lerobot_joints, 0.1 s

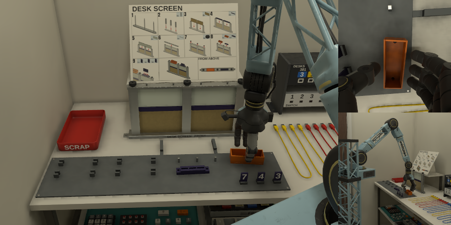R joints 11 44 -13 119 30 18 -17, 586 -213 51, 3 -1 -100, 85 -53 4, 55, tips 0 -40 176, 30 39 178, 0 39 178, -30 38 178. Torso joints 567. Base. Camera -116 449 761, 76 -39 -52, -46 -89 -1
{"j1.pos": 11.2, "j2.pos": 44.4, "j3.pos": -12.8, "j4.pos": 118.7, "j5.pos": 30.2, "j6.pos": 17.8, "j7.pos": -17.4, "grip.pos": 36, "thumb_x.pos": 0.0, "thumb_y.pos": -39.7, "thumb_z.pos": 175.7, "index_x.pos": 30.3, "index_y.pos": 38.8, "index_z.pos": 178.4, "middle_x.pos": 0.0, "middle_y.pos": 39.0, "middle_z.pos": 178.0, "ring_x.pos": -30.3, "ring_y.pos": 38.1, "ring_z.pos": 177.9, "t1.pos": 567.0, "forward.pos": 0.0, "left.pos": 0.0, "turn_left.pos": 0.0}

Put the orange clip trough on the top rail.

{"j1.pos": 12.1, "j2.pos": 45.8, "j3.pos": -11.7, "j4.pos": 118.5, "j5.pos": 30.6, "j6.pos": 16.1, "j7.pos": -17.8, "grip.pos": 34, "thumb_x.pos": 0.0, "thumb_y.pos": -34.5, "thumb_z.pos": 174.8, "index_x.pos": 30.3, "index_y.pos": 34.9, "index_z.pos": 177.9, "middle_x.pos": 0.0, "middle_y.pos": 35.7, "middle_z.pos": 177.6, "ring_x.pos": -30.3, "ring_y.pos": 35.0, "ring_z.pos": 177.5, "t1.pos": 567.1, "forward.pos": 0.0, "left.pos": 0.0, "turn_left.pos": 0.0}
